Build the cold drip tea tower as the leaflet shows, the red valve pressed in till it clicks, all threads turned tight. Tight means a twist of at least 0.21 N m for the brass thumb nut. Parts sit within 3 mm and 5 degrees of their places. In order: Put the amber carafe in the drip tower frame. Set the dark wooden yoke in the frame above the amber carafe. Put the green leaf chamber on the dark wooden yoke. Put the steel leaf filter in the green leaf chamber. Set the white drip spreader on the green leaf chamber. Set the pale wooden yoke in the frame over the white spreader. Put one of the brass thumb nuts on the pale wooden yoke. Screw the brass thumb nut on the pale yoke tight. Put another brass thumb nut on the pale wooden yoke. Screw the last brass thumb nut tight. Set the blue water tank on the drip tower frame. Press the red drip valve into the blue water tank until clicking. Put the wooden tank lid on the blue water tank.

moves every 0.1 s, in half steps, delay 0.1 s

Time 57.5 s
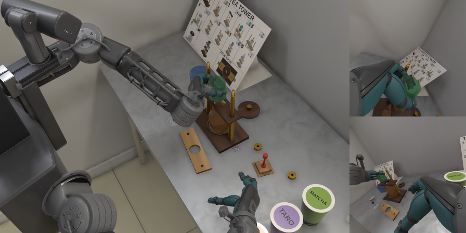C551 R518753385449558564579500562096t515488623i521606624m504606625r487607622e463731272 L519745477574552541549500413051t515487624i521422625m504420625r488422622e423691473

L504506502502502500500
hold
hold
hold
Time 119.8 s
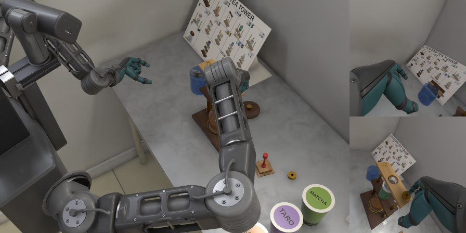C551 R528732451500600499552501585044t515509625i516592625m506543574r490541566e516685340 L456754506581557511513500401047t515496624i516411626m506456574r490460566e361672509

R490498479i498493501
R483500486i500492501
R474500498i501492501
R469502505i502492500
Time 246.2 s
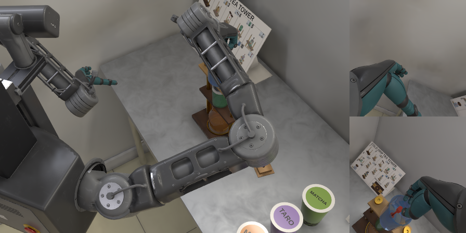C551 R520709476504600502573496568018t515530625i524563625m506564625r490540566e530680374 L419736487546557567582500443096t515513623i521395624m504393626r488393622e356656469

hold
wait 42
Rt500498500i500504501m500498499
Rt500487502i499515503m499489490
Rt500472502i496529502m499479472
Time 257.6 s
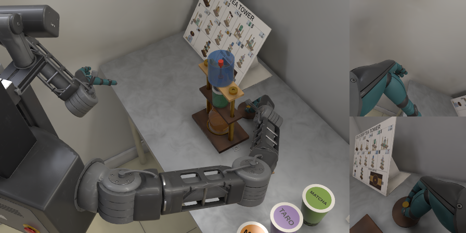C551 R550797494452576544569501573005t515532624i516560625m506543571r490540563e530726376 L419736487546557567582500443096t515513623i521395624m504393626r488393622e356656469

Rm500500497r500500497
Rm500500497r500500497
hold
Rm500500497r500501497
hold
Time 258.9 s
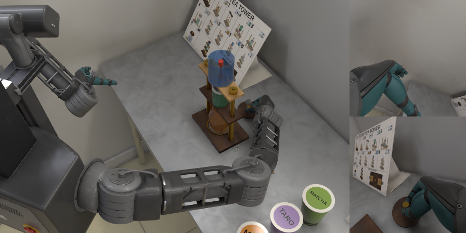C551 R550797494452576544569501573006t515532624i516560625m507545563r490542556e530725375 L419736487546557567582500443096t515513623i521395624m504393626r488393622e356656469

R510436505
R515420507
R521406512
R527398514
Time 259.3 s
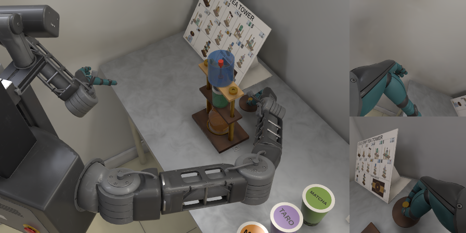C551 R552782495452576545569500573006t515532624i516560625m507545563r490542556e532718373 L419736487546557567582500443096t515513623i521395624m504393626r488393622e356656469

R529396515e505460507
R531394515e503460508
R529394515e501464510
R523394512e499464508
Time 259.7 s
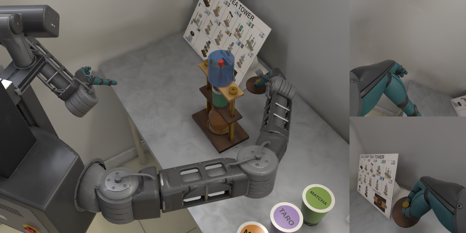C551 R558760498452576545569501573006t515532624i516560625m507545563r490542556e533709375 L419736487546557567582500443096t515513623i521395624m504393626r488393622e355656468

R515392507
R510390505502502500500
R500390500500504500500
R491392493500506500500
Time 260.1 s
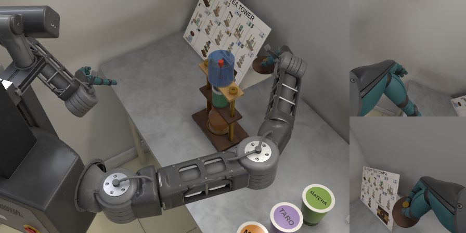C551 R561737499453575546570500572006t515532624i516560625m507545563r490542556e533702375 L419736487546557567582500443096t515513623i521395624m504393626r488393622e355656468

R479394486500508500500
R468400479500508500500
R452406472500510500500
R441416463500512500500
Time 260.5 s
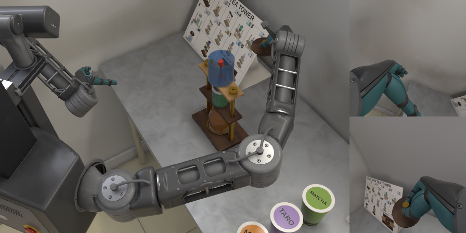C551 R557717497455575548573500568006t515532624i516560625m507545563r490542556e534696371 L419736487546557567582500443096t515513623i521395624m504393626r488393622e355656468

R428434455500514500500
R418450450500514500500e503484446
R410468448500516502500
R409484446498516502500
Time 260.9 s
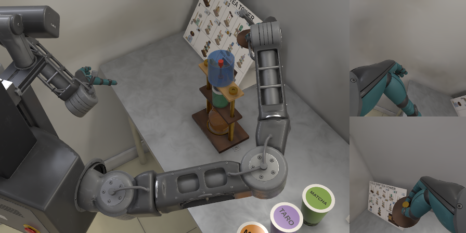C551 R540702487462575553581499559006t515532624i516560625m507545563r490542556e534691357 L419736487546558567582500443096t515513623i521395624m504393626r488393622e356656469

R414502450498514500500
R427514459498512500500
R450526471500508502500
R473530484500504502500
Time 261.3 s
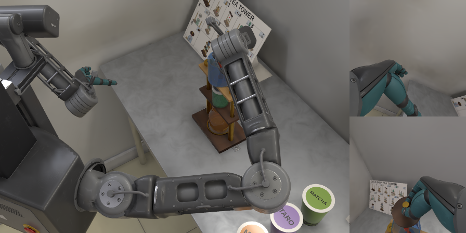C551 R523703477468576557587500550006t515532624i516560625m507545563r490542556e534693351 L419736487546558567582500443096t515513623i521395624m504393626r488393622e356656469

R489522493
R496508500
hold
hold
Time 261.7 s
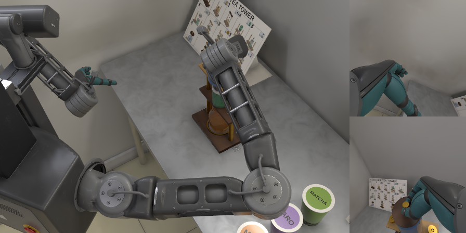C551 R521706476468575557587500549006t515532624i516560625m507545563r490542556e534694350 L419736487546558567582500443096t515513623i521395624m504393626r488393622e356656469

hold
hold
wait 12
Rt501511496m500500499r500501500
hold
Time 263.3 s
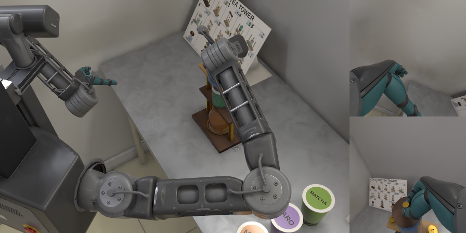C551 R521706476467576557587500549006t515532624i516560625m507545563r490542556e534694350 L419736487546557567582500443096t515513623i521395624m504393626r488393622e356656469

hold
hold
hold
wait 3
R498504498502500498500
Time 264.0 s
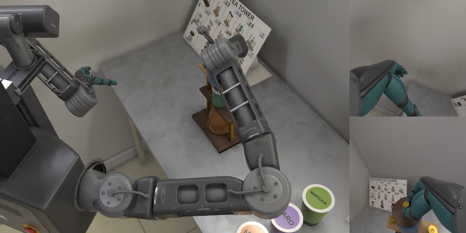C551 R521706476467576557587500549005t515532623i516560625m507545563r490543556e535694350 L419736487546557567582500443096t515513623i521395624m504393626r488393622e356656469

R498508498
R498510500
R500510500
R500512500
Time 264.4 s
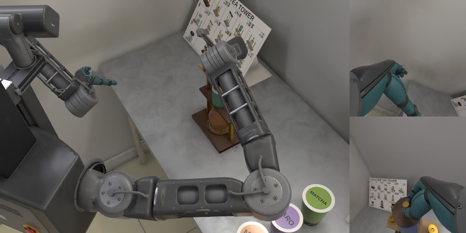C551 R521708476468575558587499549005t515532623i516560625m507545563r490543556e534695349 L419736487546557567582500443096t515513623i521395624m504393626r488393622e356656469

R500512500
R500510500
R500506500
hold
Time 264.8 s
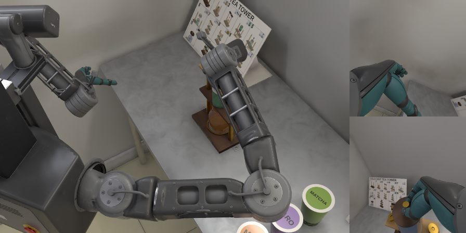C551 R521710476468575558587499549005t515532623i516560625m507545563r490543556e535695349 L419736487546557567582500443096t515513623i521395624m504393626r488393622e356656469

hold
hold
R500502500
Rt502510498
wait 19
Rt501507498i501493498
Rt500502500i500498500
Rt500499500i500501500
Rt500497500i500503500
Rt500495500i500506500m500500501
Rt500481500i500520500m500500502r500498504
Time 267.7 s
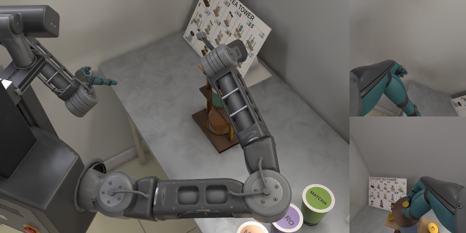C551 R521710476468575558587499549008t515530624i516562625m507545563r490543556e535695349 L419736487546557567582500443096t515513623i521395624m504393626r488393622e356656469

Rt500475500i500526500m500499507r500497506
Rm500500506r500497507
R500500500m500500506r500499506
Rt500497500m499500505
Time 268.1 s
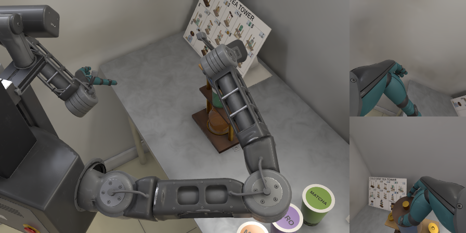C551 R521710476468575558587499549043t515507624i515587626m507544568r490540562e535695349 L419736487546557567582500443096t515513623i521395624m504393626r488393622e356656469

Rm499499504
Rr500500501
Rm500500501
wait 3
R500496498
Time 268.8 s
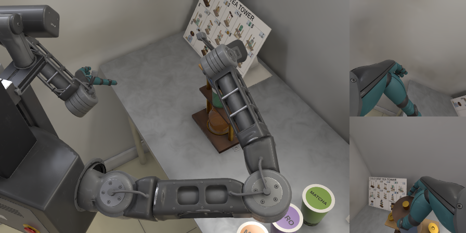C551 R521710476468575558587499549047t515504624i516589625m506544574r490540566e535695349 L419736487546557567582500443096t515513623i521395624m504393626r488393622e356656469

R503482492
R507464487
R512450483
R514442479
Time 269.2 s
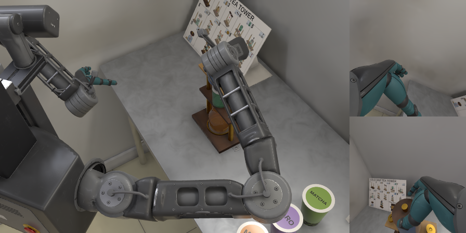C551 R522705474468575558587499549047t515504624i516589625m506544574r490540566e534695348 L419736487546557567582500443096t515513623i521395624m504393626r488393622e356656469

R512446479
R510450481
R510446481
R512442479
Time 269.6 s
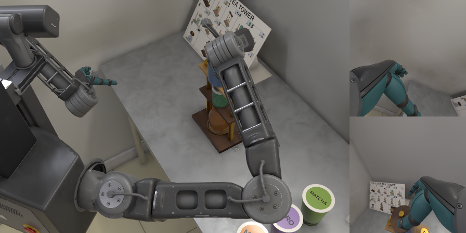C551 R524692469468575558587499549047t515504624i516589625m506544574r490540566e534693346 L419736487546557567582500443096t515513623i521395624m504393626r488393622e356656469

R512444481e496482496
R509454485e496482496
R507472491e500496500
Re500500498
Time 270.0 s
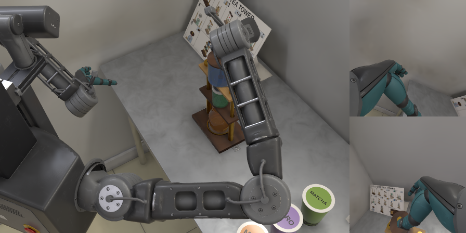C551 R526683466468575558587499549047t515504624i516589625m506544574r490540566e533690346 L419736487546557567582500443096t515513623i521395624m504393626r488393622e355656468

R500502500
hold
hold
L500500500
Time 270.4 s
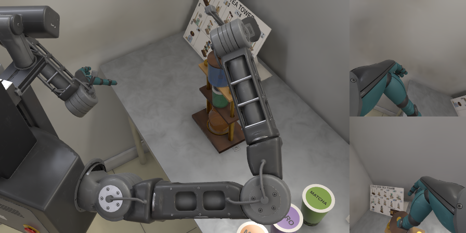C551 R526683465468575558587499549047t515504624i516589625m506544574r490540566e533690346 L419736487546558567582500443096t515513623i521395624m504393626r488393622e355656468

hold
hold
hold
hold
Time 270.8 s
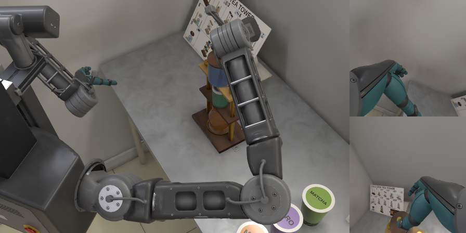C551 R526683465468575558587499549047t515504624i516589625m506544574r490540566e533690346 L419736487546557567582500443096t515513623i521395624m504393626r488393622e355656468

hold
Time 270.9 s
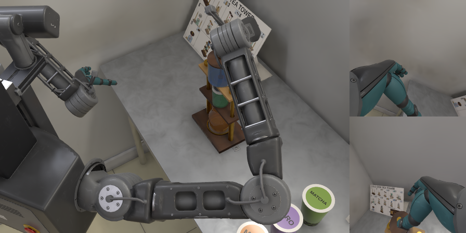C551 R526683466468575558587499549047t515504624i516589625m506544574r490540566e533690346 L419736487546557567582500443096t515513623i521395624m504393626r488393622e355656468

hold
hold
hold
hold
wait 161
done
